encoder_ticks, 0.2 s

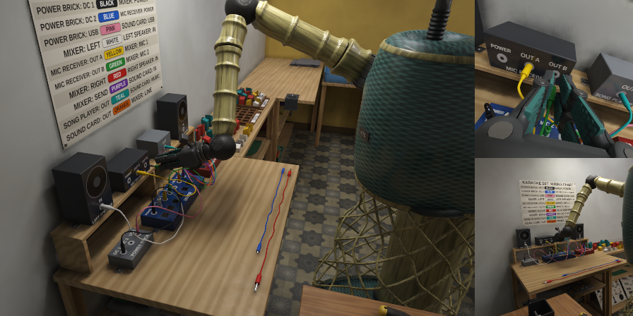R joints 118 17 30 116 32 78 145, 821 -178 185, 85 -36 -38, -39 -92 0, 12. Torso joints 666. Base. Camera 736 912 762, -14 -87 -46, -99 15 2
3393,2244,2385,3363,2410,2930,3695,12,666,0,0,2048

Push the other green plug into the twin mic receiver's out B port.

3390,2246,2383,3348,2402,2923,3692,7,666,0,0,2048
